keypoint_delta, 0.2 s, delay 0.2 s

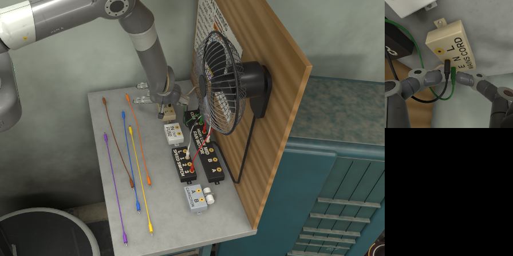R -10 1156 1223, 11 84 53, -98 0 20, 20, tips 0 -23 157, 30 124 157, 0 20 160, -30 125 157. Base. Camera 1211, 5 73 68, 100 -7 0

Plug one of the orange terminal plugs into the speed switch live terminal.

R498481490505501497496501499t500499500i500500500m500501500r500501500 B500500500
